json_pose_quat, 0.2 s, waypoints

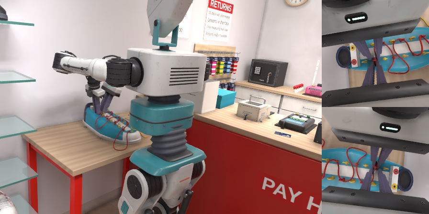R 578 -16 880, 12 32 -94, 98 11 16, 20. L 574 20 878, 18 -25 -95, -98 -10 -16, 7. Base. Camera -769 788 1357, 70 -67 -26, -67 -74 10
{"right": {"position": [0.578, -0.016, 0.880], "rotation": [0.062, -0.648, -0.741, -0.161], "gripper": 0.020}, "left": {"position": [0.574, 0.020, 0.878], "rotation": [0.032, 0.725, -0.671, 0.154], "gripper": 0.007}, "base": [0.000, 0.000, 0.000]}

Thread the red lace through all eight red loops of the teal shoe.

{"right": {"gripper": 0.000}, "left": {"gripper": 0.000}}
